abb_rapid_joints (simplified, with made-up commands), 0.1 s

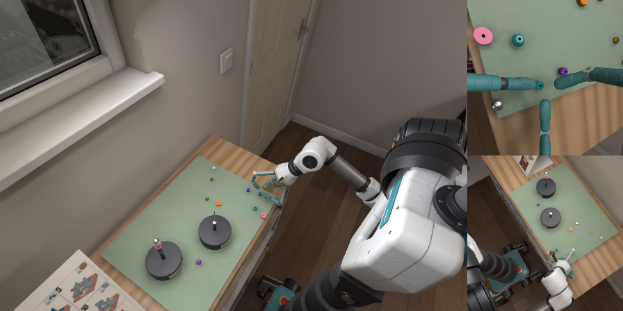R joints -22 15 13 132 -147 83 -143, 380 -190 889, 47 22 -86, 76 -60 26, 27, tips 0 -20 167, 17 10 167, -17 10 167. Torso joints 488. Camera 155 366 1763, 35 -56 -75, -82 -57 4
MoveAbsJ [-22.3,15.3,13.1,132.2,-147.4,83.0,-142.7], v10, fine, tool0;
g_MoveTo 27.3;
Set_thumb [0.0,-20.1,167.2];
Set_index [17.4,9.9,167.5];
Set_middle [-17.4,9.9,167.5];
Set_torso [488.3];

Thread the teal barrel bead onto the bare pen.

MoveAbsJ [-21.6,14.7,11.7,131.9,-149.6,82.7,-142.1], v60, fine, tool0;
g_MoveTo 27.6;
Set_thumb [0.0,-19.8,167.3];
Set_index [17.6,10.0,167.6];
Set_middle [-17.6,10.0,167.6];
